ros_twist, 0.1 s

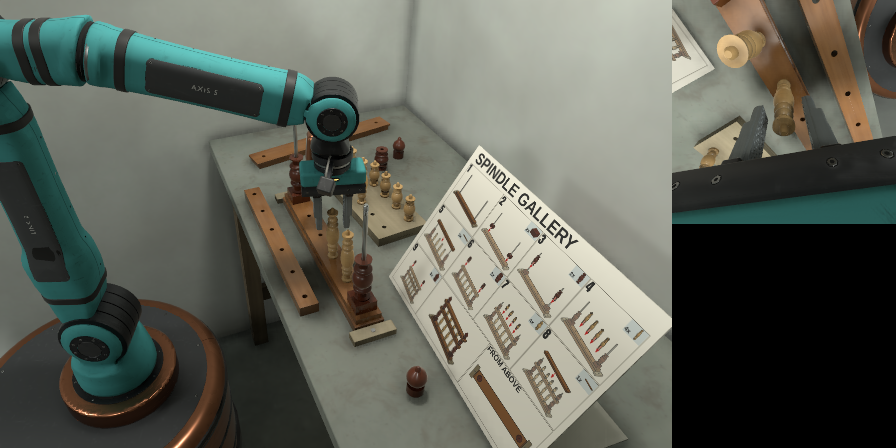R 554 -93 116, 0 0 -100, -100 7 0, 39. Camera 413 -864 718, 15 78 -61, 98 -19 0

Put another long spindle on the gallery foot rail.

twist: {linear: {x: 0.014, y: 0.028, z: 0.147}, angular: {x: 0.00, y: 0.00, z: 0.00}}
gripper: {position: 0.039}
